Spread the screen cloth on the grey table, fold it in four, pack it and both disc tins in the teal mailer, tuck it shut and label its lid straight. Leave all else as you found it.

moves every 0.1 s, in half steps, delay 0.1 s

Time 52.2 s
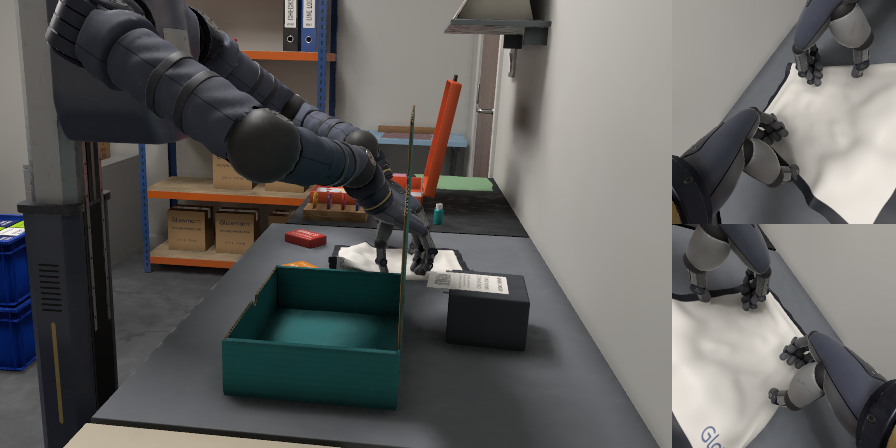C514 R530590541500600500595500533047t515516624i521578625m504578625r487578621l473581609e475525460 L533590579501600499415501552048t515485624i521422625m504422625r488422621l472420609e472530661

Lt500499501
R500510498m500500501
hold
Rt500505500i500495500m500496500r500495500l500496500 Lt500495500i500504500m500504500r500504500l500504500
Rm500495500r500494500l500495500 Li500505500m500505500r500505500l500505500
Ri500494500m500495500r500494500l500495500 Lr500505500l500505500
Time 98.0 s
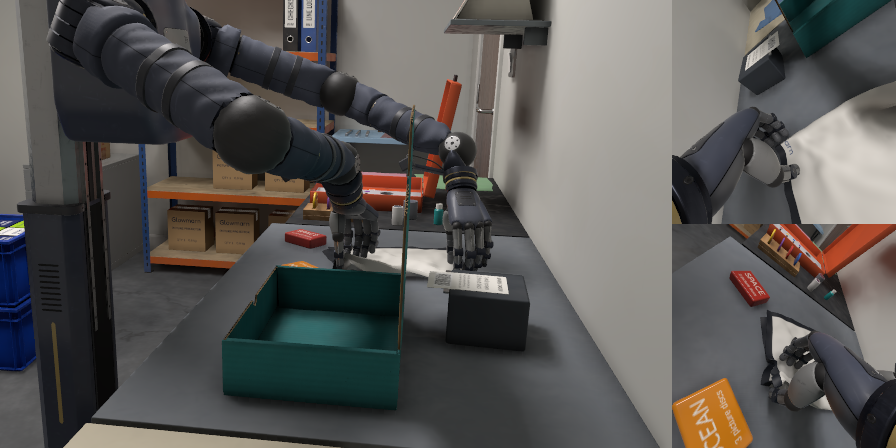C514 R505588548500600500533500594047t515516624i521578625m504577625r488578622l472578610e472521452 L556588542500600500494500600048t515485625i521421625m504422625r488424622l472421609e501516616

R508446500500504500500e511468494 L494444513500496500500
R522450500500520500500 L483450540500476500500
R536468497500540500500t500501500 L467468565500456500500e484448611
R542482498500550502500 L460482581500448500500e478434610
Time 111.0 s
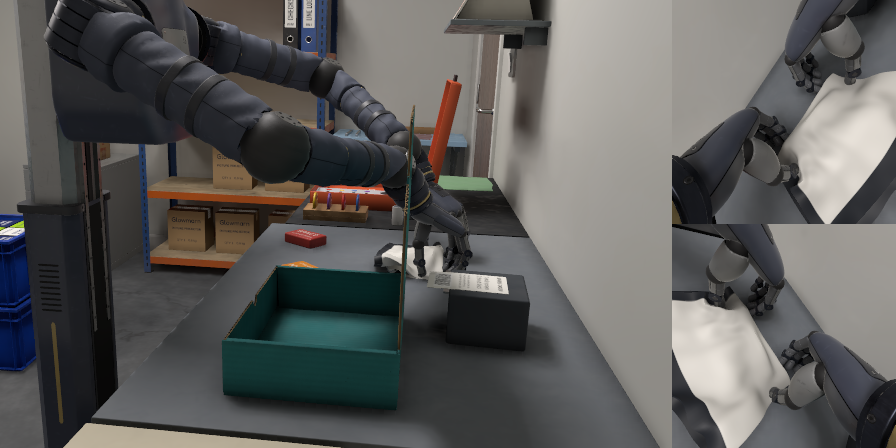C514 R547590540499600500595501531034t514517625i521567625m504566626r488567622l472569609e478527468 L553590573500600500420500561035t515483624i521433625m504434626r487433622l472431609e493509648

Rt501502500i500495500m500494500r500495500l501495500 Li500505500m500505500r500506500l500505500
Ri500495500m500494500r500495500l500495500 Li500505500m500506500r500506500l500505500
Ri500495500m500494500r500495500l500495500 Lt500499500i500505500m500506500r500506500l500505500
Ri500495500m500494500r500495500l500495500 Li500506500m500506500r500506500l500505500
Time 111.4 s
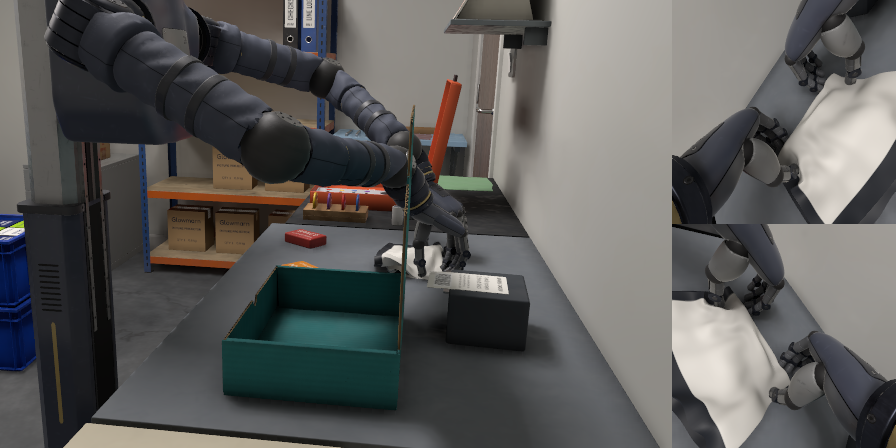C514 R547590540499600500595501531029t515517625i521561625m504560626r488562622l472563609e478527468 L553590573500600500420500561030t515484624i521438626m504440626r487439622l472437609e493509648

Ri500495500m500494500r500495500l500495500 Li500506500m500506500r500506500l500505500
Ri500494500m500494500r500494500l500495500 Li500506500m500506500r500506500l500505500
Ri500494500m500494500r500494500l500495500 Li500506499m500506499r500506500l500505500
Ri500494500m500494500r500494500l500495500 Li500507499m500506499r500506500l500505500
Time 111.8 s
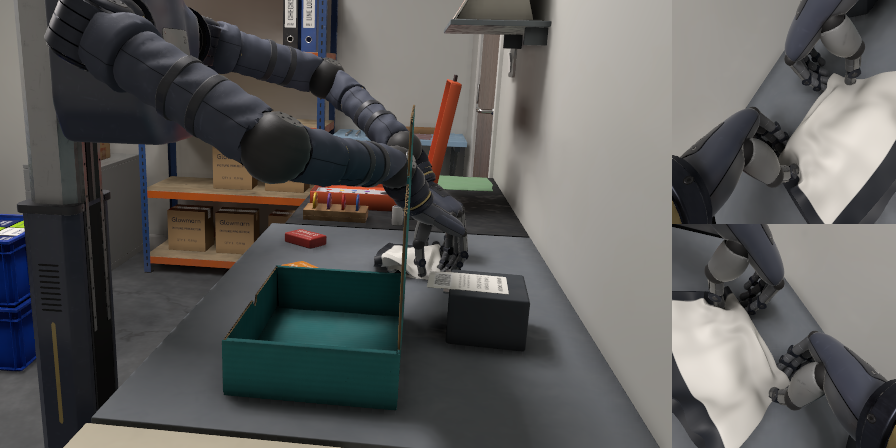C514 R547590540499600500595501531022t515517625i521556626m504552626r488555622l472557609e478527468 L553590573500600500420500561023t515484624i521445626m504447626r487447622l472443609e493509648

Ri500493499r500494500l500495500 Li500506499m500505500r500505499l501505500
Rt500507500i500495499m500498499r500495500l500494500 Li500505499l501505500
Rt502524496i499490496m500495497 Lt501487499m500501499l500504500
Rt503539488i498483492m501491495 L500508502t502470493i499511495m500505496
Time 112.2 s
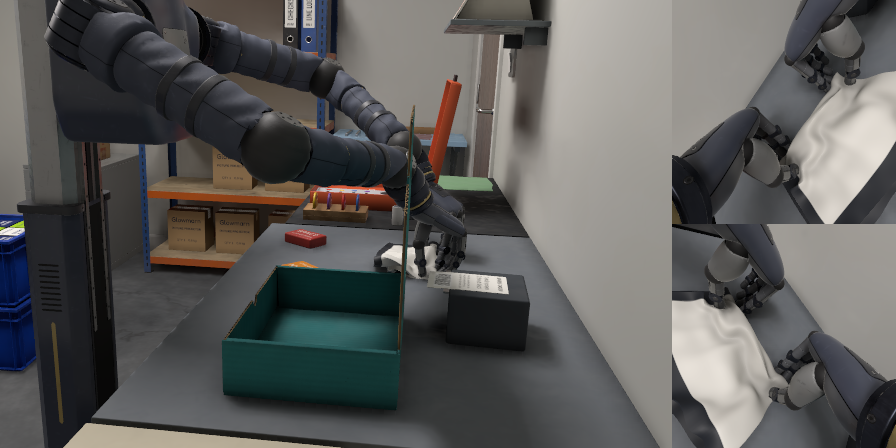C514 R547590540499600500595500531016t515517625i521550626m504547625r487548622l472550610e478527468 L553590573500600500420500561017t515484624i521451625m504453626r487453621l473449609e493509648

Rt505547480i497477488m501489494 Lt504456485i498519490m501509494
Rt505538482 Lt505460483i498520489m501511495
Lt505464484i497521489m502510495
Rt505539482 Lt505464483
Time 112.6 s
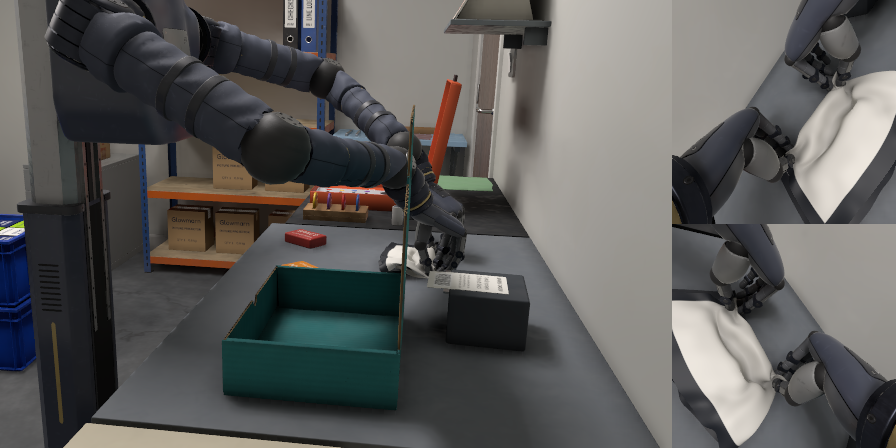C514 R547590540500600500595500531000t516530623i521545624m505545624r488547622l472549609e478527468 L553590573500600500420500561000t515468623i521453624m504454625r487453621l472451609e493509648

R502504498t505539481 L500502502t505463482i497522488m501511494
R502480498 L500478502t505462481e501482506
R502450498t505539481 L500448502t505461481e502462512
R499418496 L497418496
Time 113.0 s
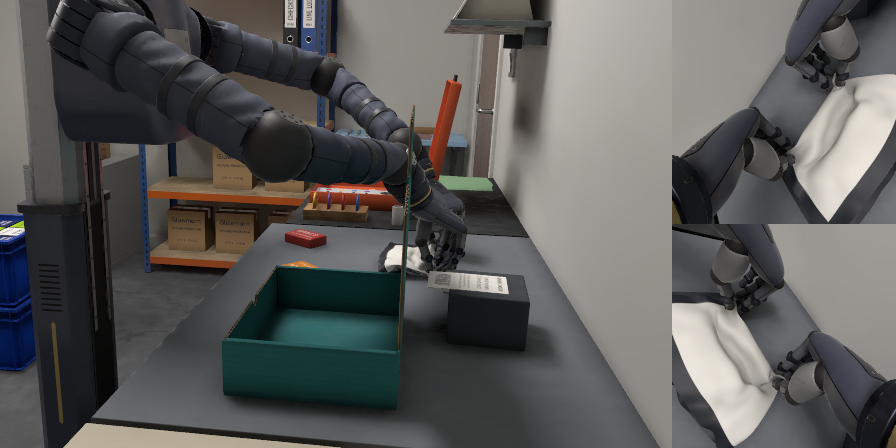C514 R547587540500600500595500531000t516531623i521546624m505545625r488547622l472549609e478526467 L553587573500600500420500561000t515469623i521453624m504454625r487453621l472451609e493507649

R492404491t505539481 L490404492
R489400486e507450470 L487400486500498500500
R488402480500498500500e504448467 L486404480
R485406476i497479488e500452465 L483406475500498502500
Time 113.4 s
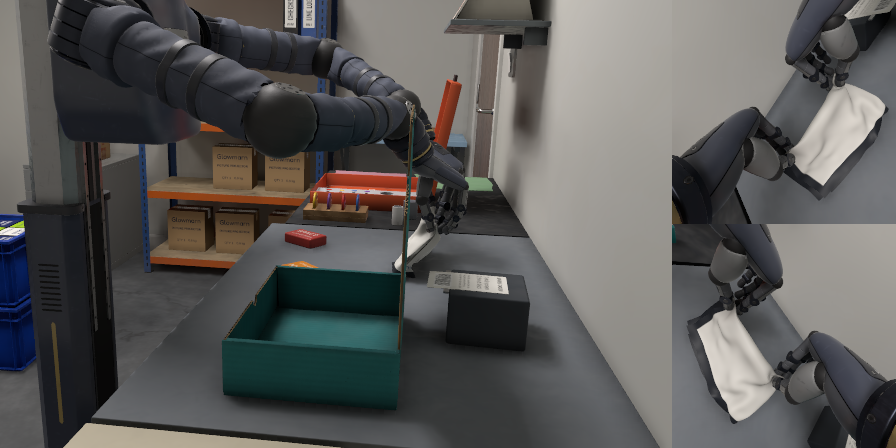C514 R546566538500600500595500531000t516532623i521546624m505545625r488547622l472549609e480517462 L551566571501600500420501560000t515468623i521453625m504453625r487453621l472451609e492497653

R480410471500498502500e495454464 L478408470500496502500
R475412464500496502500 L473410462500496500500
R472416458 L468416457500496500500
R472424457500498500500 L467424455
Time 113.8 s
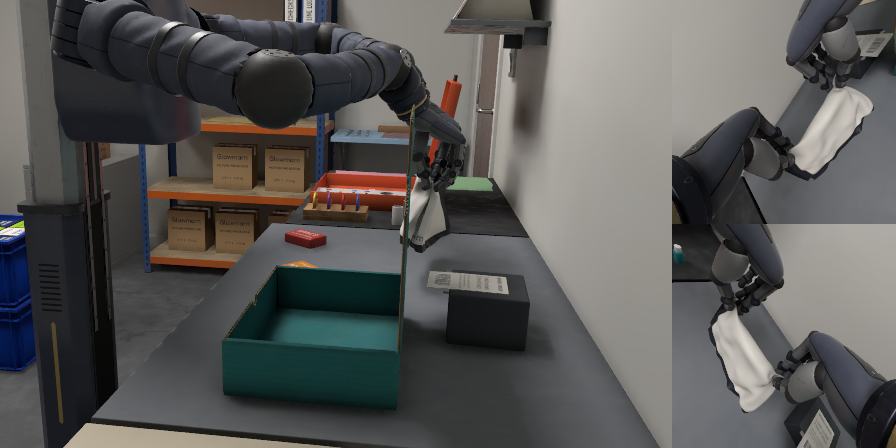C514 R540544530500600500594500533000t516532623i521547624m505545625r488547622l472549609e477505451 L545544563500600499418501557000t515468623i521453625m504453625r487453621l472451609e494486651

R474432458500498500500 L470434457502498500500e512462475
R480450467 L475450466e510464476
R486466478498498502500 L484466479500498500500
R494482489 L490484490
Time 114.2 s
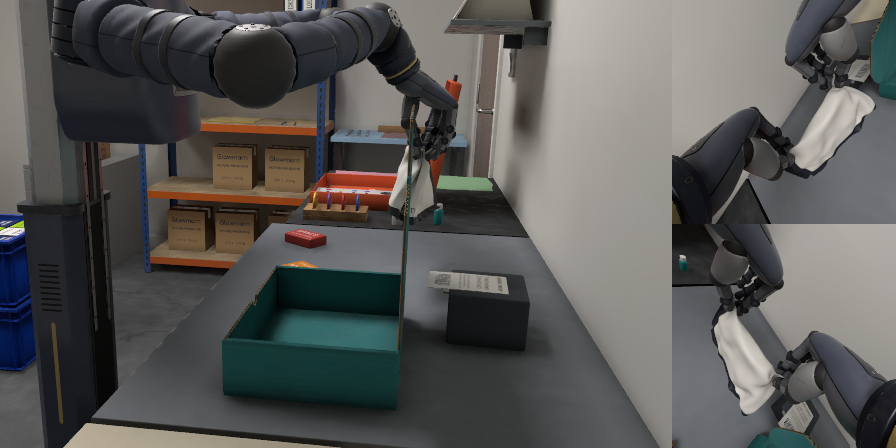C514 R535532522500600500594500534000t516532623i521547625m505545625r488547622l472549609e473499445 L539532555501600500417501556000t515468623i521453625m504453625r487453621l472451609e495479647

R500494498
L500500502500500502500
hold
hold
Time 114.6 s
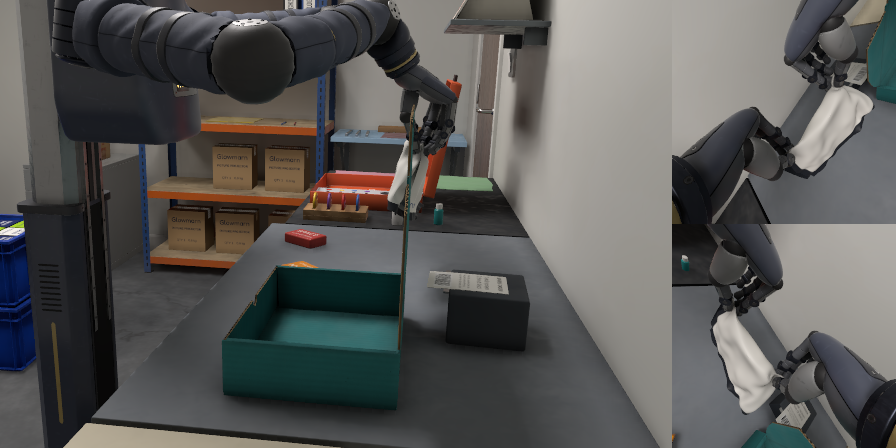C514 R535531522500600500594500534000t516532623i521547625m505545625r488547622l472549609e473499444 L539531555500600500417500556000t515468623i521453625m504453625r487453621l472451609e496479646

hold
hold
B500500505
B499500514
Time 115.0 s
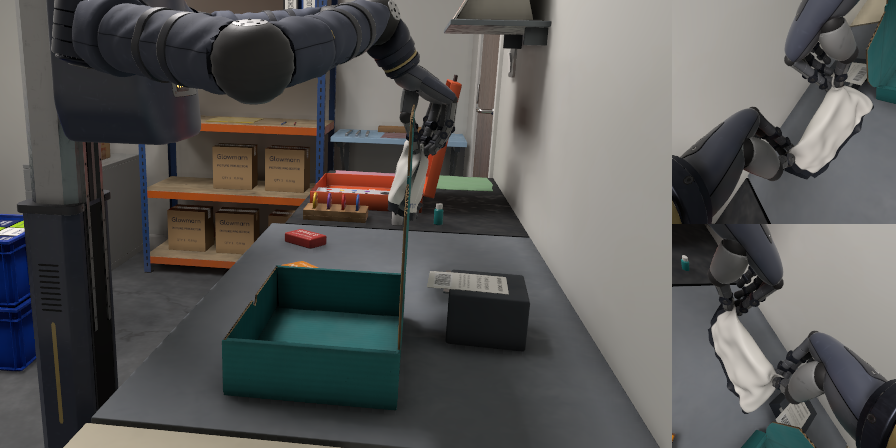C514 R535531522500600500594500535000t516532623i521547625m505545625r488547622l472549609e474499445 L539531556500600500417500555000t515468623i521453625m504453625r487453621l472451609e495479647

B498500524
R499500504 B497500533
L499500504 B497500541
B497500548
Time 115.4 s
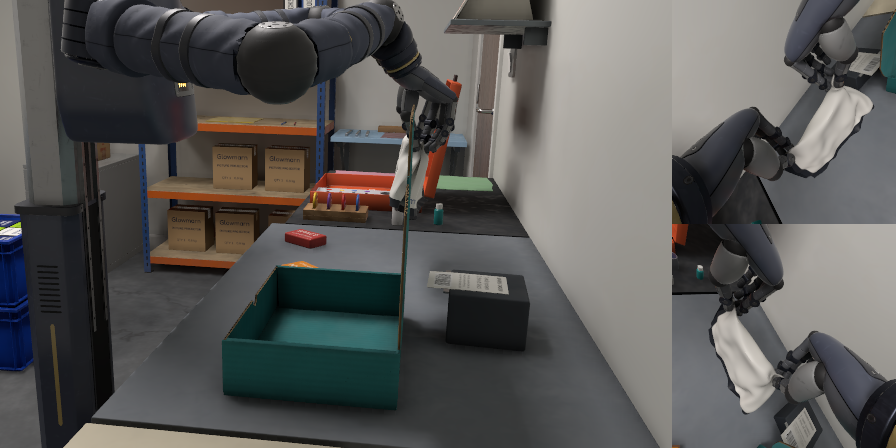C514 R536532533500600500591500542000t516532623i521547625m505545625r488547622l472549609e480499450 L538531567500600500413500549000t515468623i521453625m504453626r487453621l472451609e489479653

R500500502 L500500502 B496500555
B495500562
R498498502500498500500 B495500568
L496498503 B495500572
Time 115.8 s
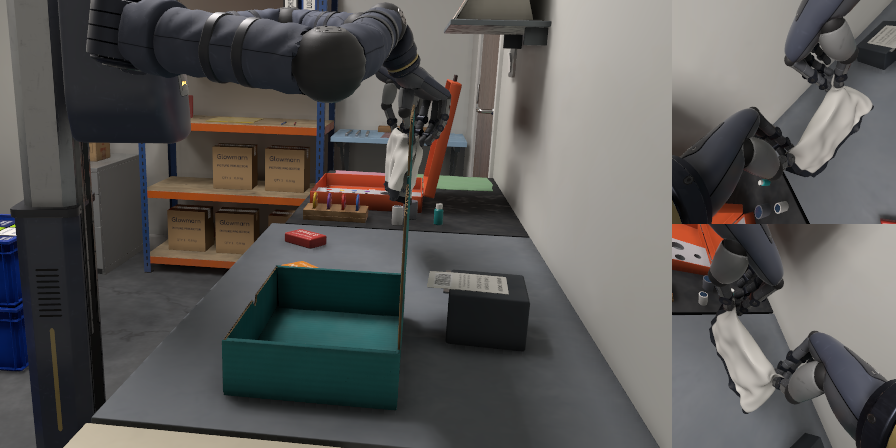C514 R536532558500600500582500558000t516532623i521547625m505545625r488547622l472549609e494499465 L532531591500600500405500532000t515468623i521453625m504453626r487453621l472451609e469479667

B494500575
B494500578
B494500580
B494500580
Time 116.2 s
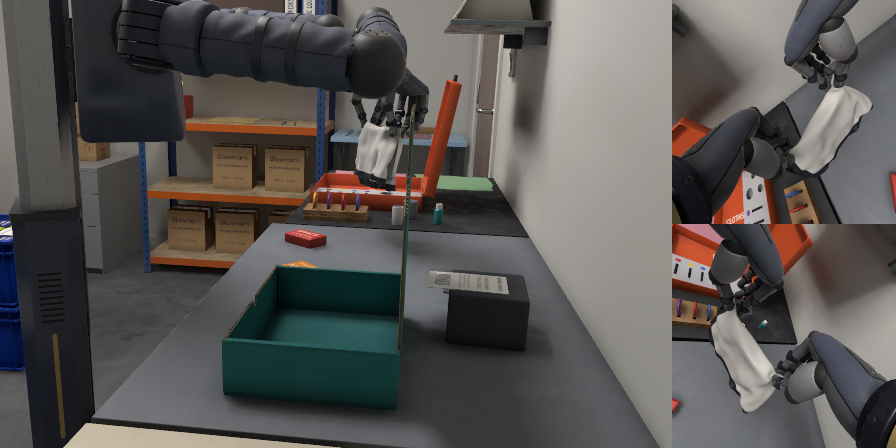C514 R528531595500600500563500578000t516533623i521547625m505545625r488547622l472549609e513499496 L514531625500600500400500506000t515468623i521453624m504453626r487453621l472451609e430479682

R498500500 B494500579
B494500578
B494500575
B495500571
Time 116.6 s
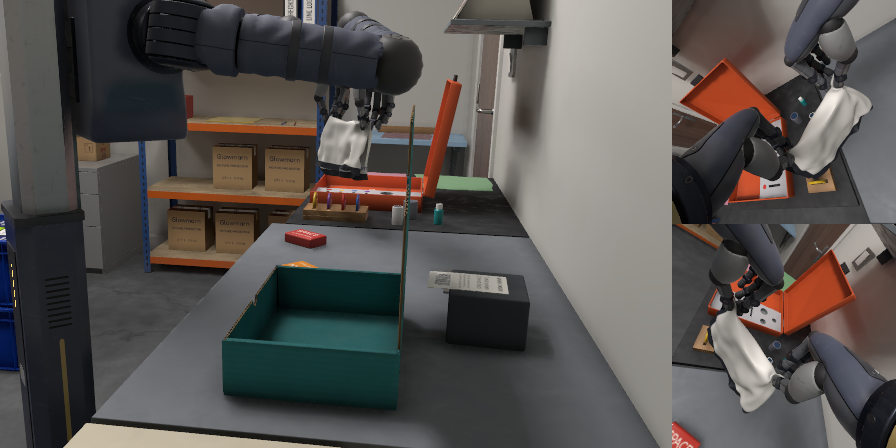C514 R512532624500600499543501590000t516533623i521547625m505545625r488547622l472549609e521499525 L492531651500600500402500482000t514468623i521453624m504453626r487453621l472451609e397479686

B495500566
B495500561
B496500554
R502498498t504538481 B497500546
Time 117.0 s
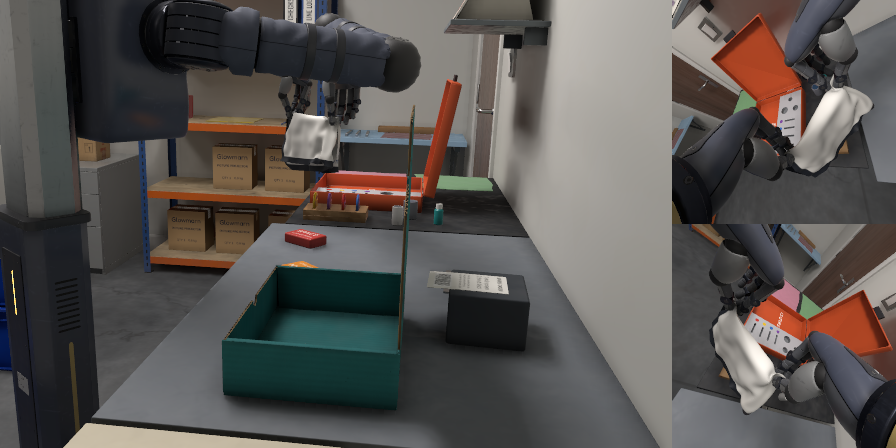C514 R494532644500600499525500597000t516533623i521547625m505545625r488547622l472549609e523499549 L470531666500600500407500464000t514468623i521453624m504453626r487453621l472451609e370479683

L502500500 B497500538
R504500497 B497500530
L504500497 B498500521
B499500512
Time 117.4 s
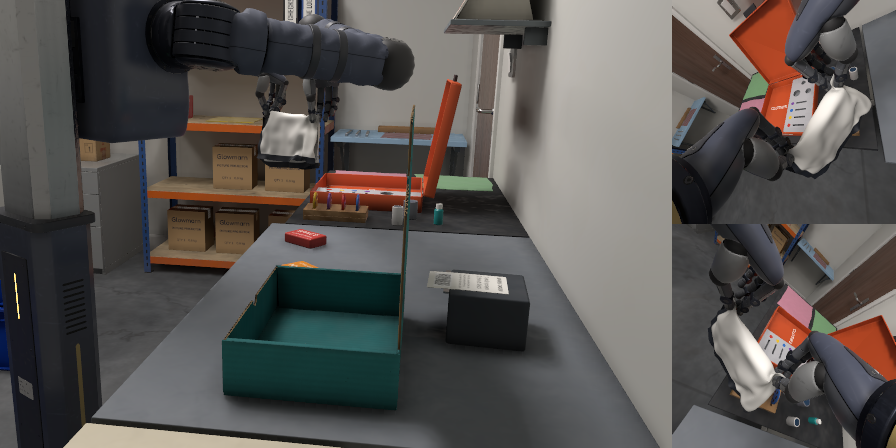C514 R484531653500600500515500599000t517533623i521548625m505545625r488547622l472549609e522499561 L458531673500600500411500455000t514468623i521453624m504453626r487453621l472451609e357479680

R502500498 B499500503
B493500498
L502500498 B484500495
R499496494502502500500 B475500494
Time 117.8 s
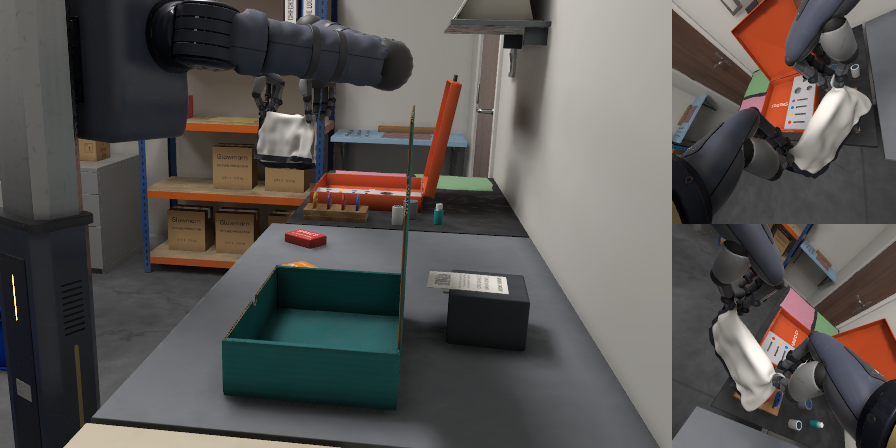C514 R483532651500600499515501599000t517533623i521548625m505545625r488547622l472549609e520499558 L457532671500600500411499455000t514468623i521453624m504453626r487453621l472451609e355479677

B467500492
R495496495 B459500490
B452500488
B445500487
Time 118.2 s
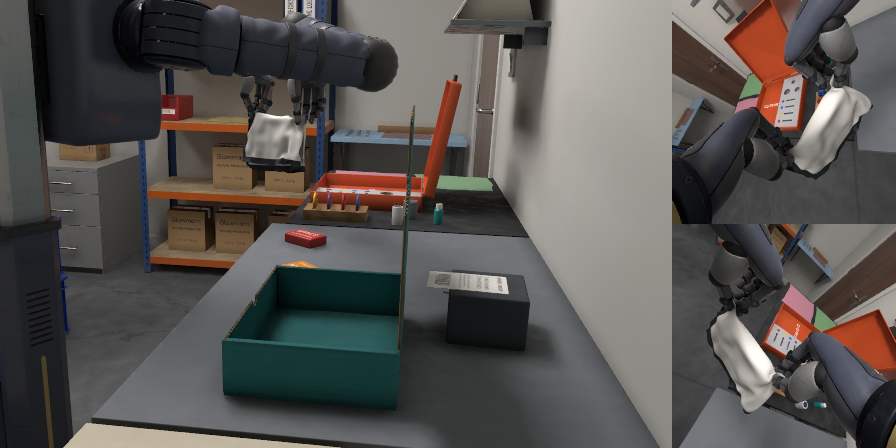C514 R475532633500600500519500598000t517533623i521548625m505545625r488547622l472549609e509499539 L449532654500600500409500458000t514468623i521453624m504453626r487453621l472451609e349479664

B440501485
B437501483
B434501483
B433501483
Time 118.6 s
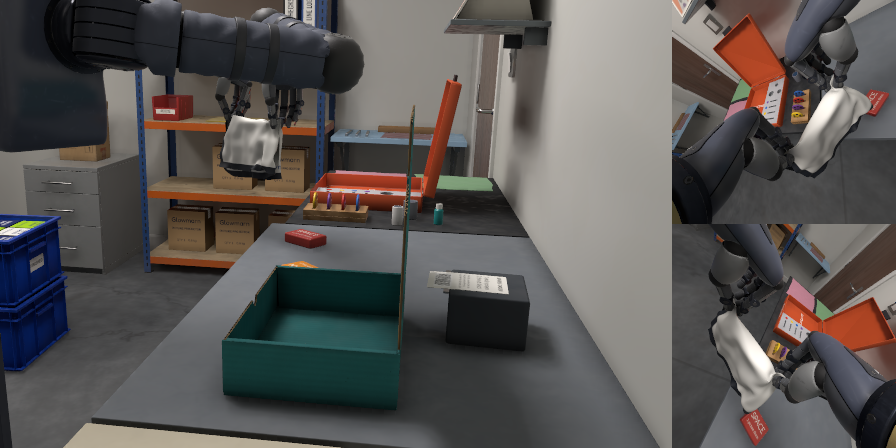C514 R463531606500600500524500597000t517533623i521548625m505545625r488547622l472549609e492499511 L438531628500600500407500463000t514468623i521453624m504453626r487453621l472451609e337479643

B433501483
B434501484
B436501484
B440501484
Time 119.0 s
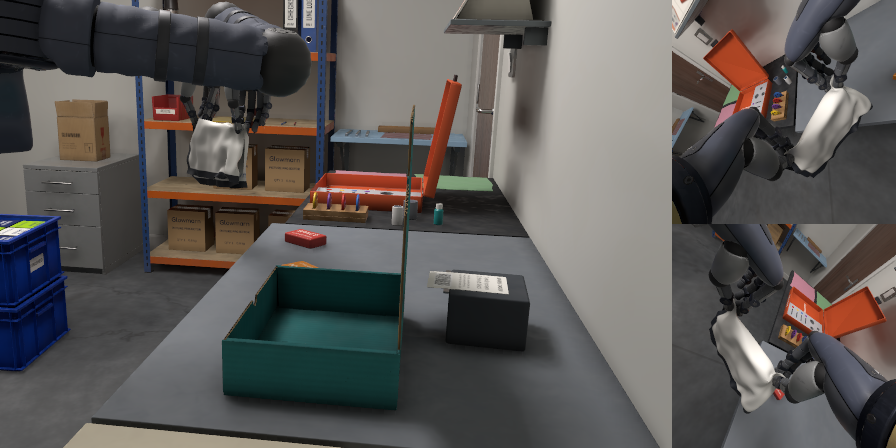C514 R447531579500600500529500596000t517533623i521548625m505545625r488547622l472549609e472499482 L423531602500600500405500467000t514468623i521453624m504453626r487453621l472451609e325479622

B445501486
B450500488
B457500490
B466500490
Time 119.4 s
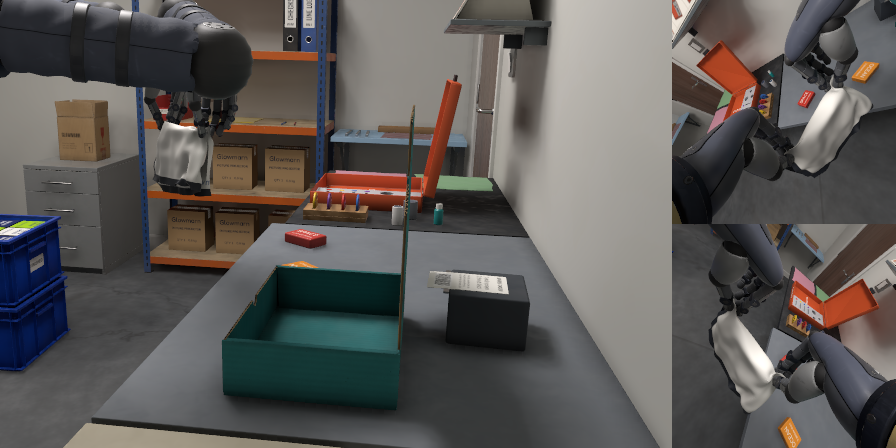C514 R436531560500600500532500595000t517533623i521548625m505545625r488547622l472549609e459499465 L413531584500600500404500471000t514468623i521453624m504453626r487453621l472451609e316479610

B474500492
B482500495
hold
B500500496
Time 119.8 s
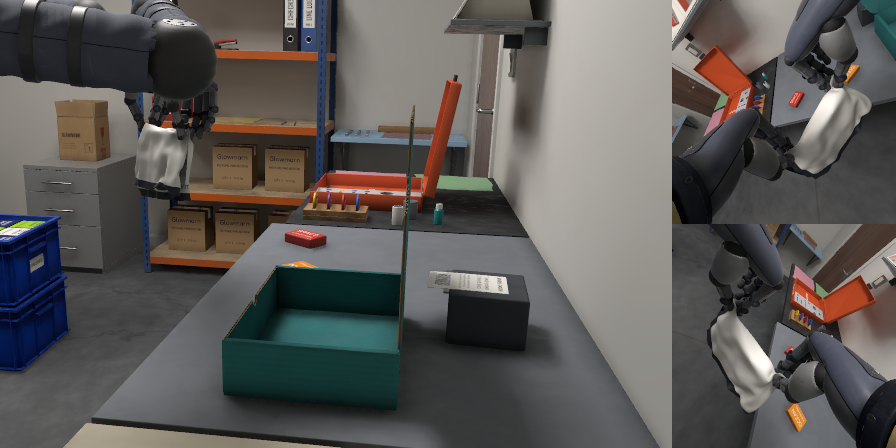C514 R430531551500600500534500594000t517533623i521548625m505545625r488547622l472549609e450499454 L407531575500600500404500473000t514468623i521453624m504453626r487453621l472451609e310479602

B503500488
B506500477
R503500495 B508500467
L503498495 B511500458
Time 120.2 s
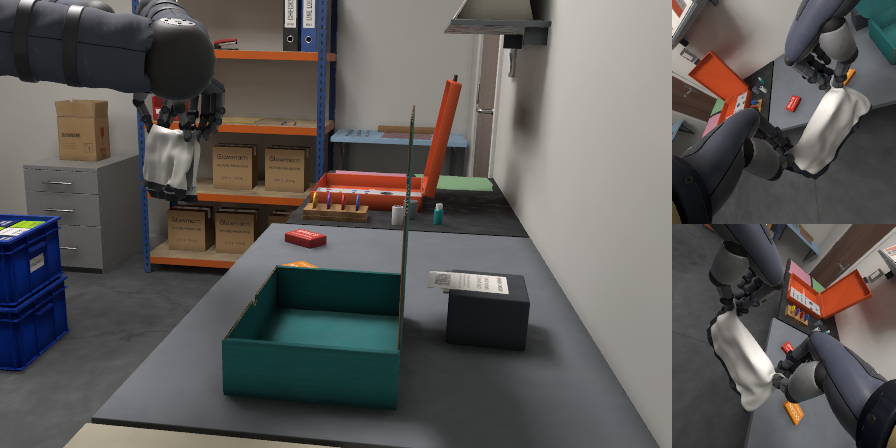C514 R435531547500600500539500592000t516533623i521548625m505545625r488547622l472549609e450499450 L414531573500600500403500477000t514468623i521453624m504453626r487453621l472451609e315479603

B513499449
R502500500 B515499441
B516499436
L502500498 B518499431
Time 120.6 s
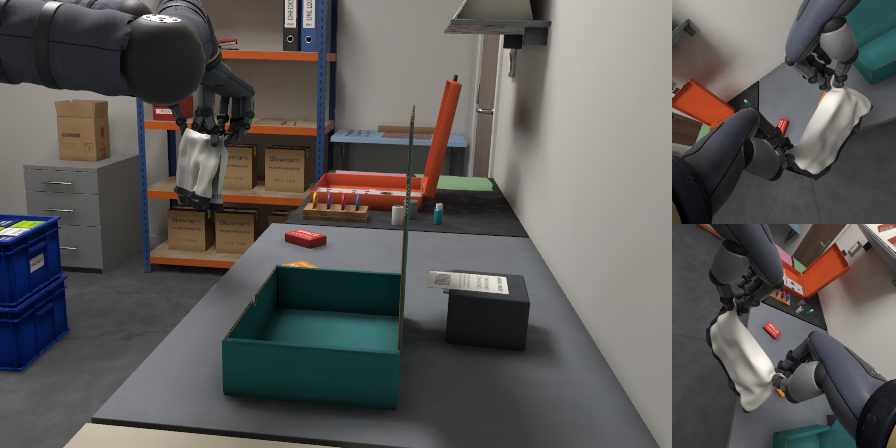C514 R454532527500600500556500583000t516533623i521548625m505545625r488547622l472549609e449499428 L438531556500600500400500496000t514468623i521453625m504453626r487453621l472451609e349479605

B519499426
B520499423
R502500498 L500500498 B520499422
B520498422
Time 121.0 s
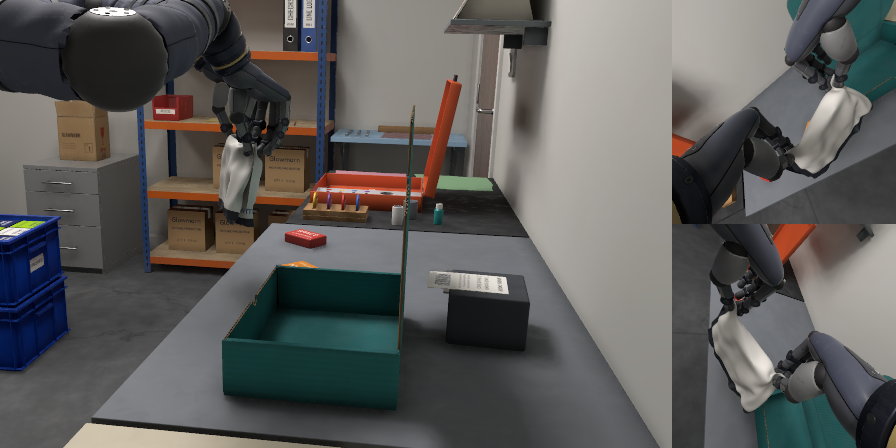C514 R471531499500600500573500568000t516533623i521548625m505545625r488547622l472549609e443499403 L462531531500600500402500519000t515468623i521453625m504453626r487453621l472451609e387479599

B519498423
B518499428
B517499433
B516499437
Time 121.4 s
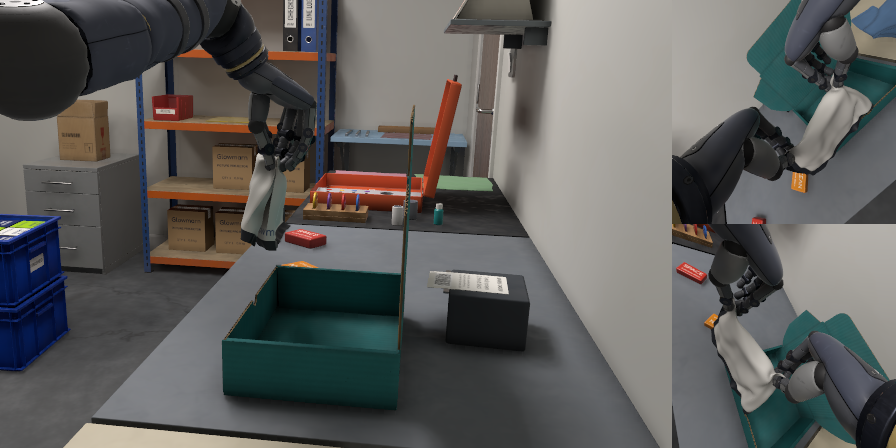C514 R480532468500600500587500550000t516534623i521548625m505545625r488547622l472549609e432499381 L479531501500600500409500541000t515468623i521453625m504453626r487453621l472451609e421479585

B515499444
R498500500 B513499453
R498500502 B510499462
B507499472
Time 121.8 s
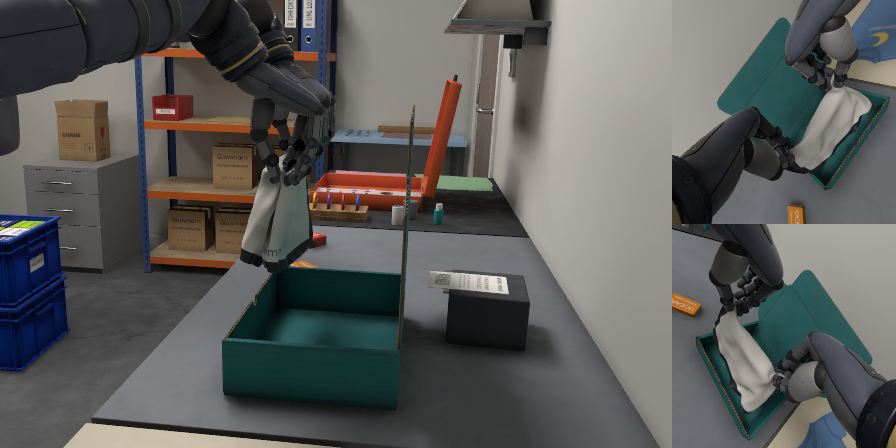C514 R483532447500600500593500536000t516534623i521548625m505546625r488547622l472549609e421499369 L487532480500600500416500554000t515468623i521453625m504453626r487453621l472451609e442479571

L497498505 B505500482
B502500492
R499498504 L499500504
hold
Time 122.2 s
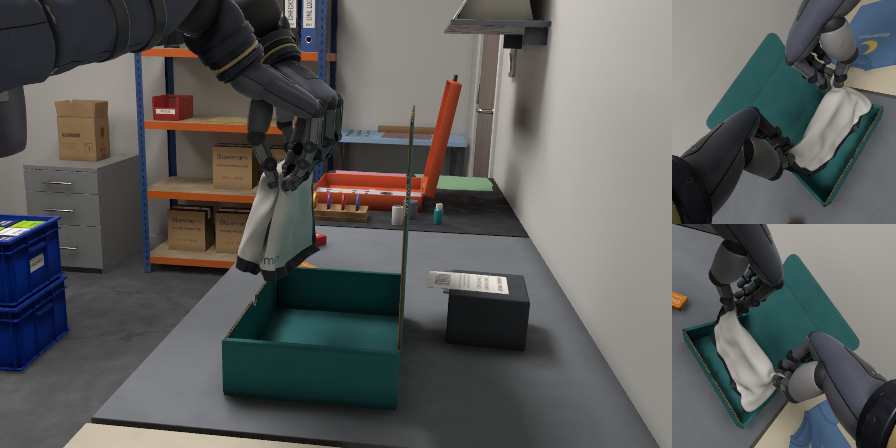C514 R483532443500600500595500533000t516534623i521548625m505546625r488547622l472549609e419499366 L487531476500600500418500557000t515468623i521453625m504453626r487453621l472451609e446479568

hold
hold
hold
hold
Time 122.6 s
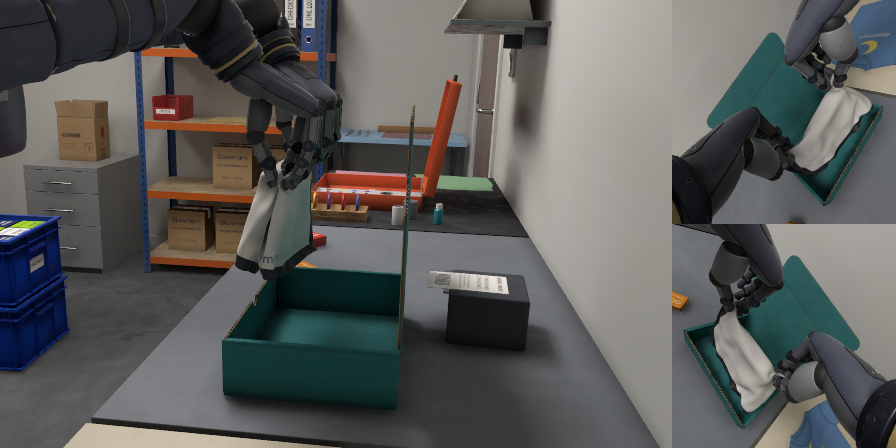C514 R483531443500600500594500533000t516534623i521548625m505546625r488547622l472549609e419499366 L487531476500600500418500557000t515468623i521453625m504453626r487453621l472451609e446479568

hold
hold
hold
hold
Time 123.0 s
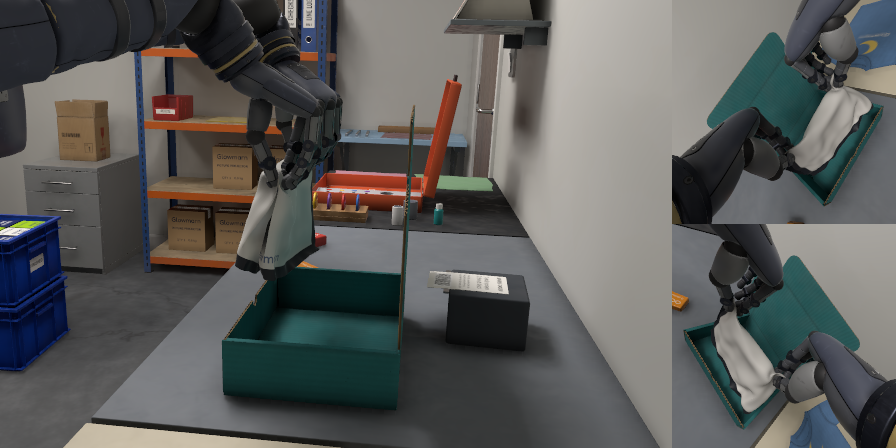C514 R483531443500600500594500533000t516534623i521548625m505546625r488547622l472549609e419499366 L487531476500600500418500557000t515468623i521453625m504453626r487453621l472451609e446479568

hold
hold
hold
hold
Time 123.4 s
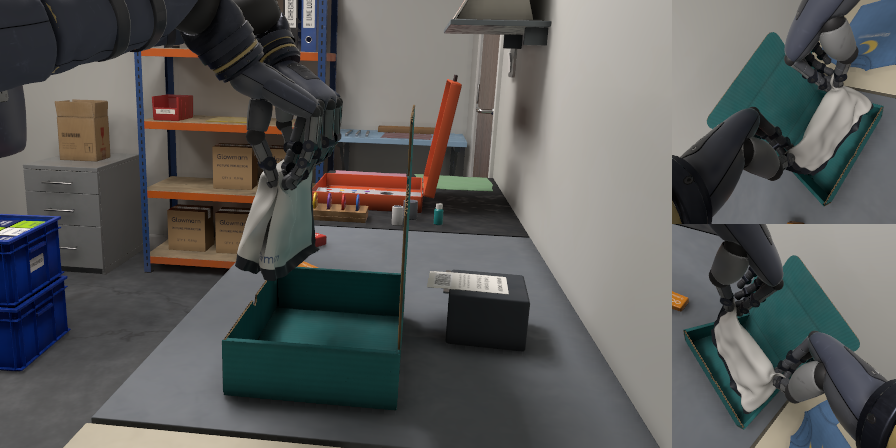C514 R483531443500600500594500533000t516534623i521548625m505546625r488547622l472549609e419499366 L487531476500600500418500557000t515468623i521453625m504453626r487453621l472451609e446479568

hold
hold
hold
hold
R504528497 L504528497
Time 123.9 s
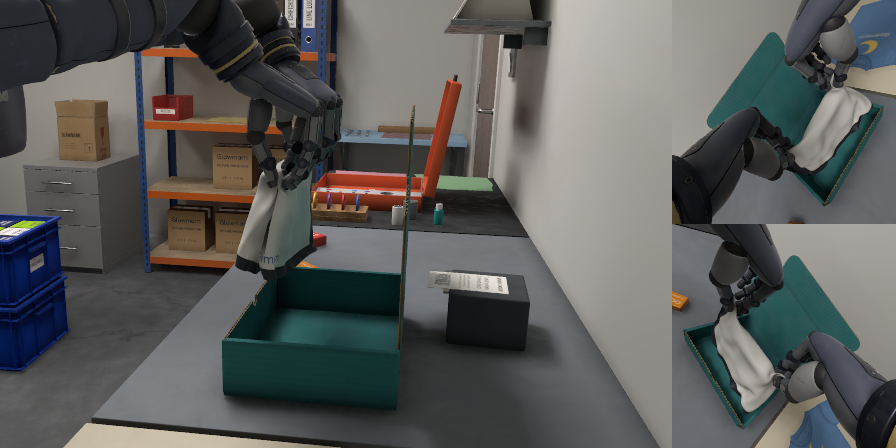C514 R483531443500600500594500533000t516534623i521548625m505546625r488547622l472549609e419499366 L487531476500600500418500557000t515468623i521453625m504453626r487453621l472451609e446479568

R509556494 L509556494
R511572492 L511572492
R507576493 L507576493
R498576498 L498576498e505534493
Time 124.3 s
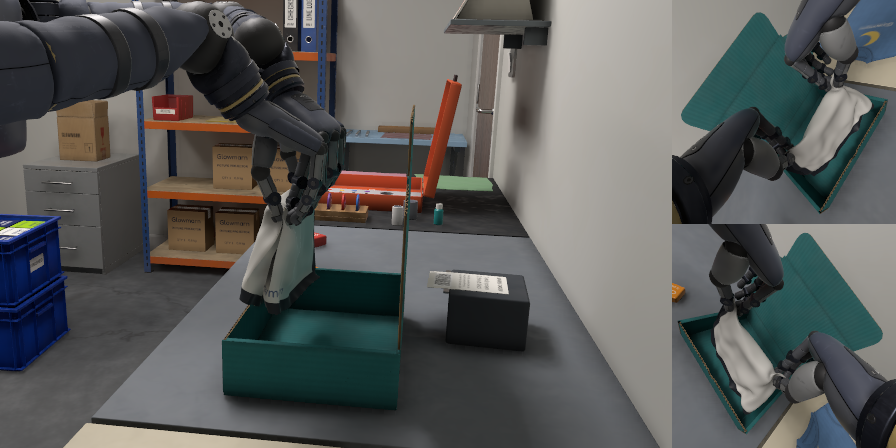C514 R485546442500600500594500533000t516534623i521548625m505546625r488547622l472549609e417507366 L489546474500600500418500557000t515468623i521453625m504453626r487453621l472451609e447487566

R486572503 L484572503
R462558505 L460558505
R448546506e479520486 L449546508
R476546502500500498500 L476546502499500496500
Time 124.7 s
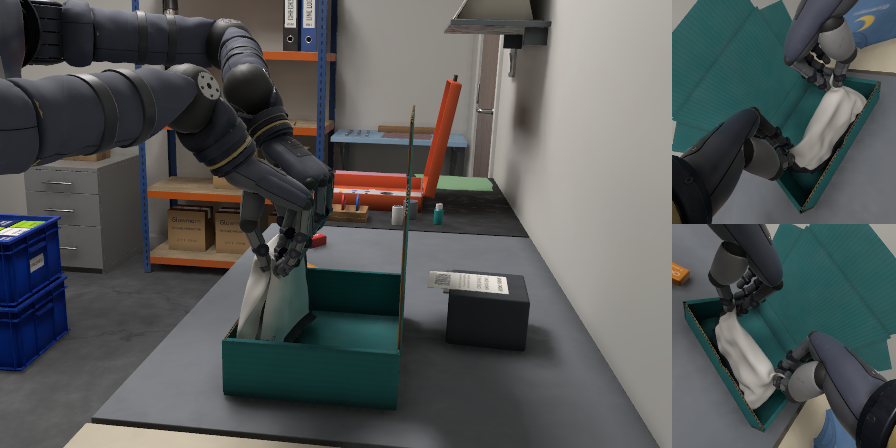C514 R479559442500600500594500533000t516534623i521548625m505546625r488547622l472549609e415512365 L484559475500600500418500557000t515468623i521453625m504453626r487453621l472451609e447492566

R516554497499500496500 L516552497499500494500
R546554495501500494500 L546554495499500494500
R560548493500500490500 L562550493500500492500e508524476
R562546493498500488500 L562546493498500490500e507524474
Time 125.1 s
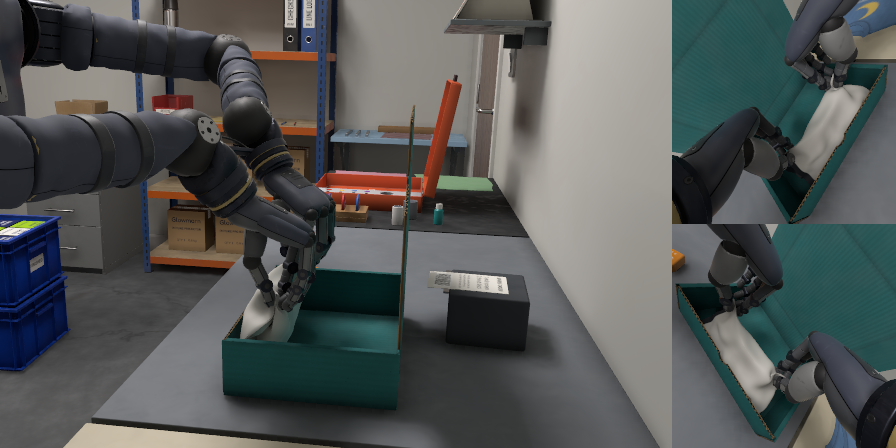C514 R484570442504600500594496533000t516534623i521548625m505546625r488547622l472549609e413517366 L488570475504600500418504557000t515468623i521453625m504453626r487453621l472451609e447499565

R557548491498500488500 L557544491498500488500e505530475
R556548494499500486500 L556550494499500486500e503538473
R554548494499502486500 L554550494499500484500e501538473
R542544494498502488500 L542544494498500488500
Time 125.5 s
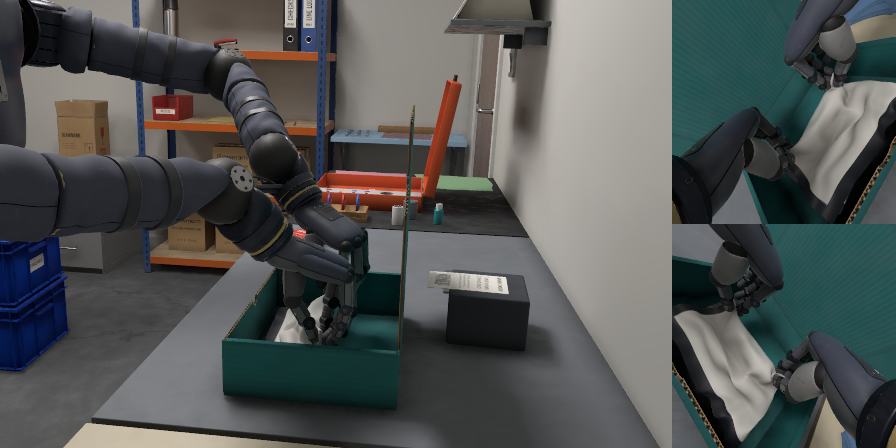C514 R499582440514599498594487533000t516534623i521548625m505546625r488547622l472549609e416524373 L503582473515599499419513557000t515468623i521452625m504453626r487453621l472451609e449508557

R526536497 L526536497
R512518498 L512518500
R504504499 L504504499500500498500
R500500500500500498500
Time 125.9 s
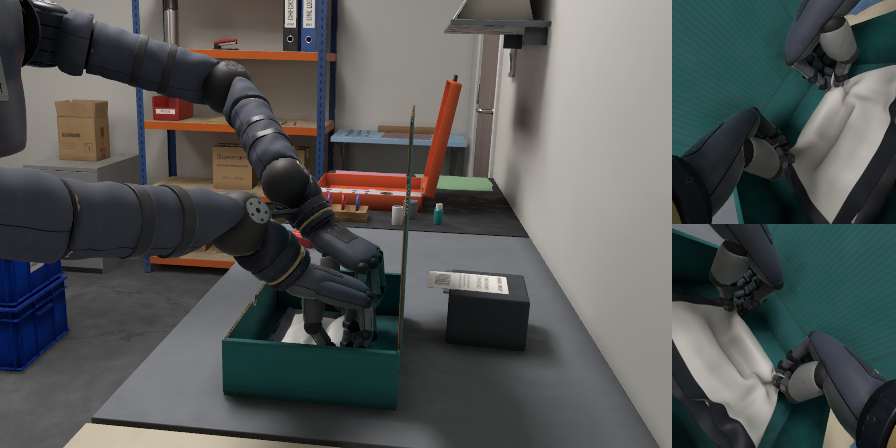C514 R502587439517599497593485533000t516534623i521548625m505546625r488547622l472549609e416526376 L507587472517599498419515557000t515468623i521452625m504453626r487453621l472451609e448511555

R500500500
hold
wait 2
Rt504533484i497481490m500493495r500502500l500502500 L498500500t504467485i497517491m500507495r500496502l499497501
R500498500t501516494i499498498m499507499r500508500l498511501 L498498500t501491497i500492501m499486501r499482504l496484503
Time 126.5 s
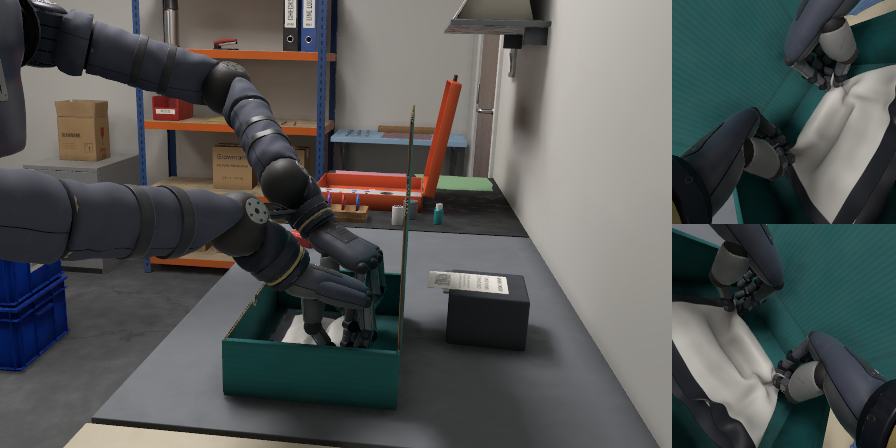C514 R502587439517598497593484533000t516534623i521548625m505546625r488547622l472549609e416526376 L507587472517599498419515557000t515468623i521452625m504453626r487453621l472451609e448511555

R500496500t499494500i500519501m499520501r499523500l499524501 Lt500521502i501465503m500464502r498464502l498463501
R500496500t499485502i500524501m498522501r499525500l500523500 L500496500t499533502i501456501m500461501r500461499l501462497
R498496500t499480502i499521499m498517499r500517500 Lt499534502i499466499m502473499r502473497l504474495
R498496500t500488501i500512499m499512499r501508499l502507499 L500496500m501485497r502487497l503488496
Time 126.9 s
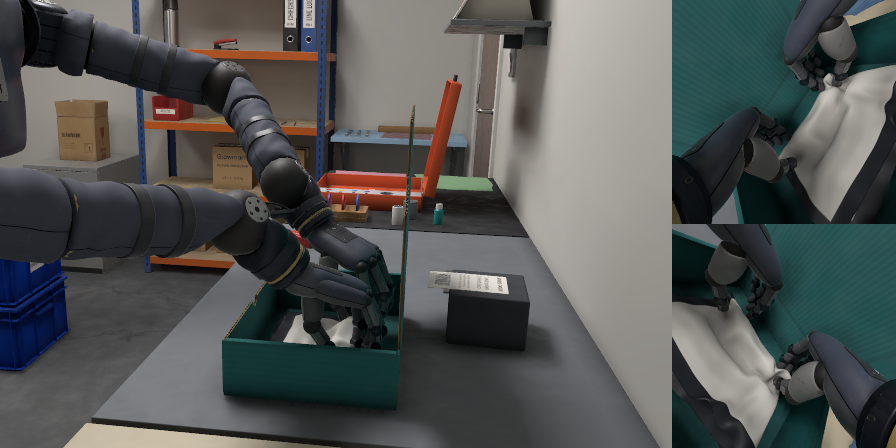C514 R502586439517598497593484533018t515530623i521563626m505563626r487567622l471570610e416526375 L507586472517599498419515557046t515483625i523422628m503422628r486419624l469417611e448511555

R498496500t500496500i500504500m499506500 L498496500t500506499
R496492501 L496490501m500496499
R490470502t500501500 L490470502
R480444502 L482444503
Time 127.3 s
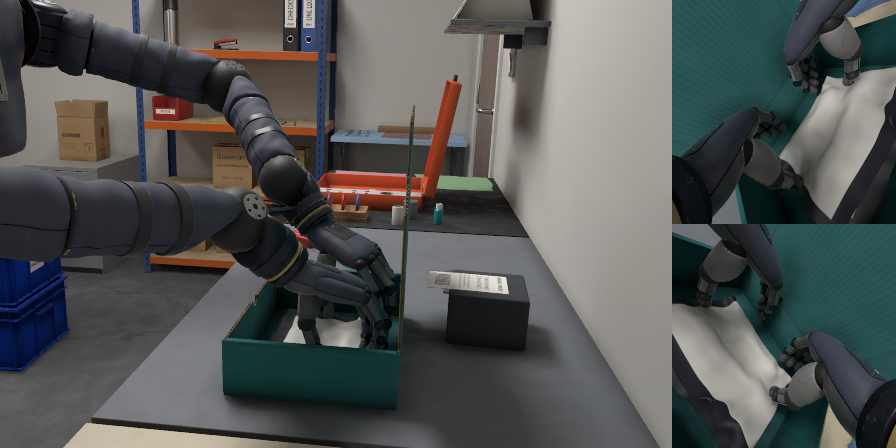C514 R502585439517598497593484533041t515518624i521575625m504574625r488575621l473576609e416526375 L506585472517599498419515557078t515500625i521407626m504407625r488407621l472406607e448511556

R472422501e498462470 L472422505e500454531
R468412494500500502500 L466414513500498500500e496448535
R472420469501500506500 L469428540498488502500e486460547
R479436441501500508500 L474450568499476504500e476476557
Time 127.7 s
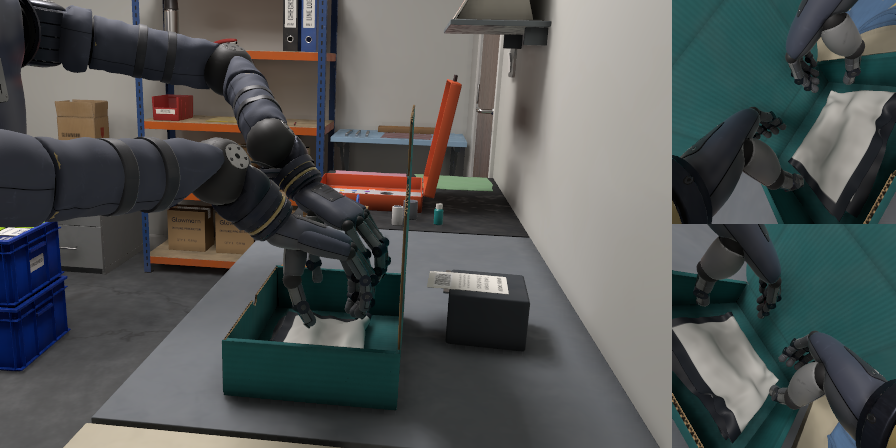C514 R495567438517599498593485533040t515519624i521574626m504575625r488575621l473577609e414516366 L500567475518598498418516556078t515500624i521407626m504407625r488406621l472405607e447500565

R487458419502502510500 L480478587499468504500e467488565
R493472408502502512500 L485494596497466505500e463498562
R496480403502502512500 L488504598497466505500e459500563
R496480403502502512500 L488504598499466504500e459500554
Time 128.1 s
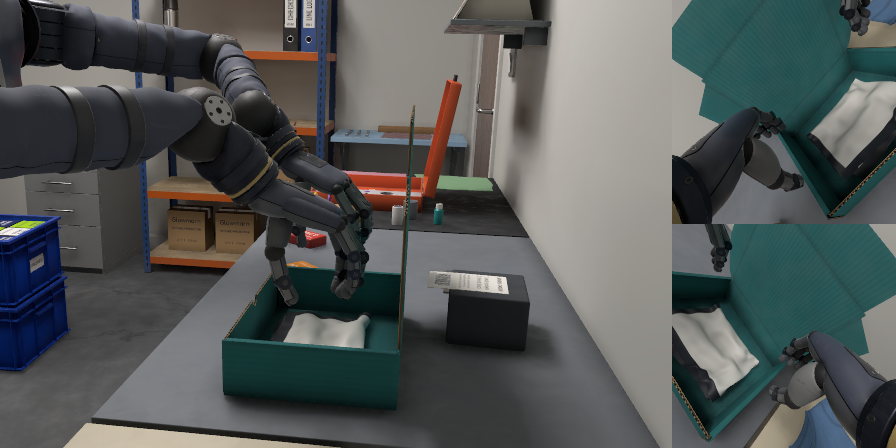C514 R492559422510599499594490531040t515519624i521574626m504575625r488575621l473577609e408510358 L496563492515599499408514537078t515500624i521407626m504407625r488406621l472405607e441499576

R495482407500502512500 L486504600499464504500e457496553
R496482415500502510500 L486504600499464504500e455496551
R496488434501502506500 L488504600499466504500e454496547
R498492456501502504500 L488504598499466504500e455492543
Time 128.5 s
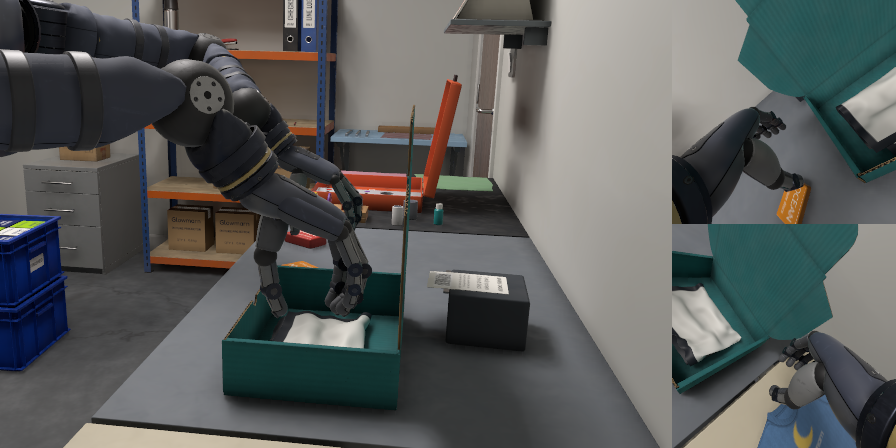C514 R491555402502600500595498530040t515519624i521574626m504575625r488575621l473577609e400504351 L493564514512599501401512511078t515500624i521407626m504407625r488406621l472405607e431499589

R500494478 L488504598499466504500
L488504598497466505500
L488502600497466505500
L488502600499466504500
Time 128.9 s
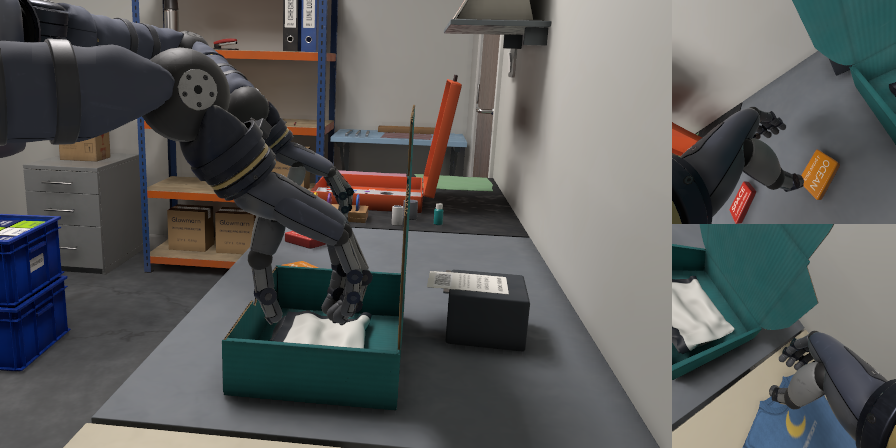C514 R490554396500600500596500529040t515519624i521574626m504575625r488575621l473577609e397503349 L490565539508600502402508481078t515500624i521407626m504407625r488406621l472405607e418497600

L486502598499464504500
L486504598499464504500
L488502598499466504500
L488502600499466504500e463484519
